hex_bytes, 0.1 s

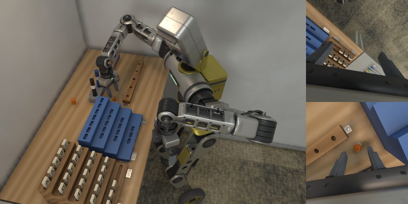R -226 1067 1035, 16 98 -10, -52 0 -85, 50. L 44 798 496, 0 100 0, 34 0 -94, 110. Base. Camera 1159, 0 74 67, 100 0 0

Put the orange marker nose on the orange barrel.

80480284B81275B7558C7800800800800800800000800800800
